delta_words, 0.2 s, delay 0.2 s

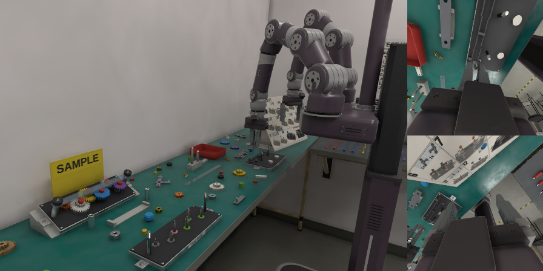R 468 274 1524, 0 100 0, 93 0 37, 94. L 246 354 1292, 0 100 -1, 87 0 -48, 15. Base. Camera 450, 1 24 97, 100 -4 0

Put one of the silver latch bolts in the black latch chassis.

R left 1 near 1 L right 7 down 10 away 9 cw 2 close 6 B500500500
